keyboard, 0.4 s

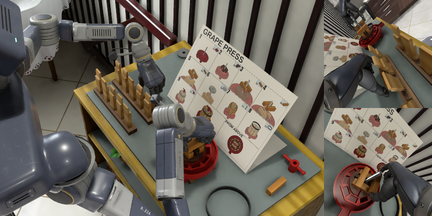R 104 1003 752, 0 100 0, 82 0 57, 45, tips 15 7 124, 15 89 125, 6 45 63, -10 43 56, -22 42 50. L -45 1080 1017, 0 100 0, -54 0 84, 66, tips 15 9 124, 15 -101 125, 6 -43 74, -10 -40 66, -21 -39 60. Base. Camera 1143, 0 75 66, 100 0 0

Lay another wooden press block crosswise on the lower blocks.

R> a4 f11 w4 q1 j1 x15 L> x1
